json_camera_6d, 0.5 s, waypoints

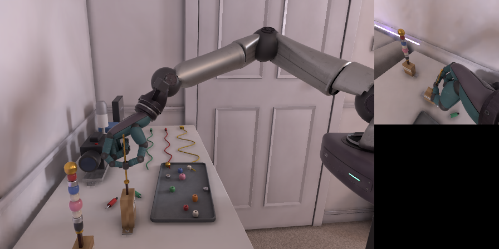R -141 101 578, 10 99 -14, -97 6 -23, 3, tips 18 33 107, 18 58 108, 6 45 63, -10 43 56, -22 42 51. Base. Camera 401, 0 -96 -28
{"arm": {"position": [-0.141, 0.101, 0.578], "rotation": [0.223, -0.158, -0.962, -0.970, 0.060, -0.235], "gripper": 0.003, "thumb": [0.018, 0.033, 0.107], "index": [0.018, 0.058, 0.108], "middle": [0.006, 0.045, 0.063], "ring": [-0.010, 0.043, 0.056], "little": [-0.022, 0.042, 0.051]}, "base": [0.000, 0.000, 0.000]}

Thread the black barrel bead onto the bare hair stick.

{"arm": {"position": [-0.141, 0.128, 0.588], "rotation": [0.222, -0.157, -0.962, -0.971, 0.060, -0.234], "gripper": 0.001, "thumb": [0.018, 0.033, 0.106], "index": [0.018, 0.057, 0.108], "middle": [0.006, 0.045, 0.063], "ring": [-0.011, 0.042, 0.056], "little": [-0.022, 0.042, 0.051]}, "base": [0.000, 0.000, 0.000]}
